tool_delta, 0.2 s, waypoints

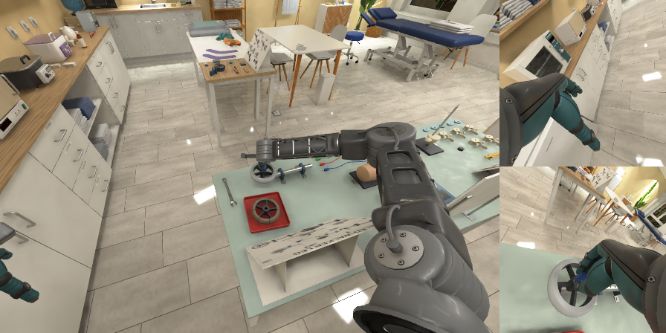R 60 656 611, 0 100 0, 16 0 99, 16, tips 16 30 125, 24 58 124, 6 62 125, -10 43 56. L -410 375 91, 0 100 0, 86 0 -51, 96, tips 15 12 123, 21 -106 124, 4 -106 125, -13 -107 122. Head -60 47. Camera 766, 0 73 68, 100 0 0

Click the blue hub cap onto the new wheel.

R499499501500500500487t500499500i500499500m500499500r500500500 L500500500 E501500
